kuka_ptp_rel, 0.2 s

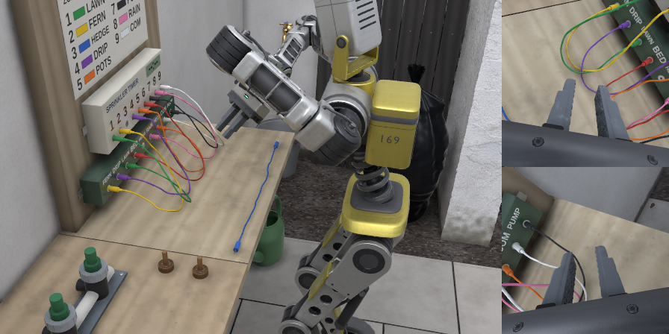R joints 97 55 -102 141 -138 101 -42, 416 -238 149, 68 -32 -66, -66 -66 -35, 24. L joints 129 4 -108 123 -87 98 -15, 358 68 206, 57 45 -69, 75 -63 21, 24. Torso joints 412. Base. Camera -68 1314 909, 23 -82 -53, -96 -27 0

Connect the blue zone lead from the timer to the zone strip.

R: PTP_REL {A1 -0.04, A2 -5.75, A3 0.16, A4 -0.26, A5 6.16, A6 8.63, A7 7.88}
L: PTP_REL {A1 -0.52, A2 4.17, A3 -2.54, A4 6.12, A5 2.52, A6 0.98, A7 6.23}
SET_torso({t1 -2.3})
